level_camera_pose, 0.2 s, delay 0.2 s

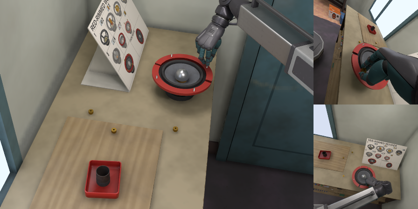R 252 928 1205, 1 100 0, -67 0 -75, 10, tips 15 34 122, 24 60 122, 7 60 123, -8 29 67, -17 31 59. Base. Camera 1059, 5 70 72, 100 -7 0
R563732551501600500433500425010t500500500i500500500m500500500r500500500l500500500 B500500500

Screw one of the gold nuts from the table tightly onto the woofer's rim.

R563735551501600500433500425000t500506498i499498499m500497499r500500498l501500501
